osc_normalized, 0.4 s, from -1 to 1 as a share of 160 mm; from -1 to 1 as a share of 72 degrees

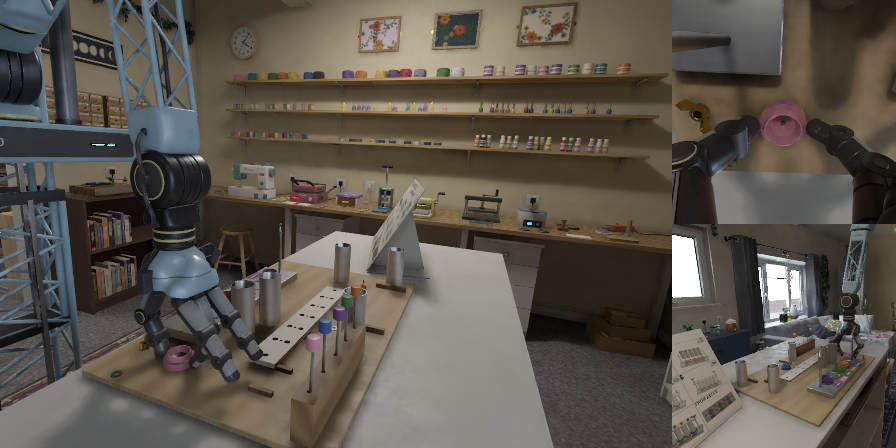R 598 -19 36, 0 -1 -100, 100 8 0, 45, tips 0 -36 176, 30 124 157, 0 32 178, -30 124 157. Base. Camera 1042 -391 369, -42 88 -21, 90 44 5

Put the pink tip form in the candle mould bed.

[0.000, 0.000, 0.000, 0.000, 0.000, 0.000, 0.64, 0.000, 0.020, -0.013, 0.000, -0.057, 0.044, 0.000, -0.047, -0.018, 0.000, -0.046, 0.036, 0.000, 0.000, 0.000]
